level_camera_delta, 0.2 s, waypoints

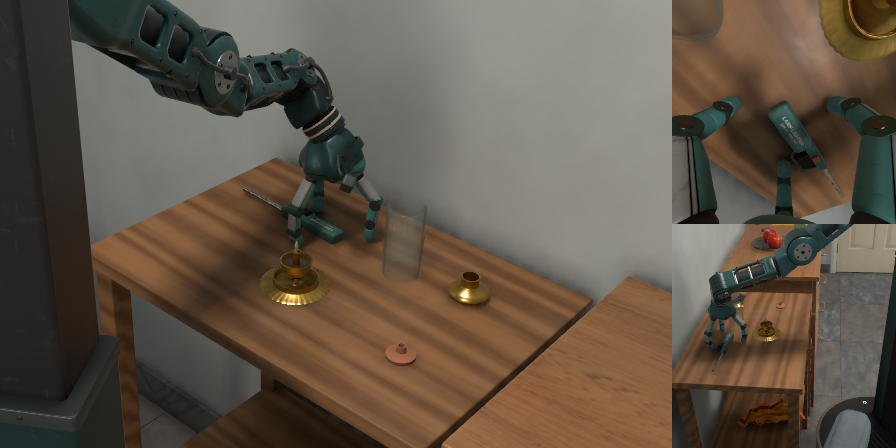R 25 794 1319, 0 100 0, -96 0 27, 112, tips 0 -65 153, 55 32 153, -56 32 152. Base. Camera 812, 2 52 86, 100 -5 0

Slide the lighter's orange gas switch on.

R500490500500500500501t500500500i500500500m500500500 B500500500
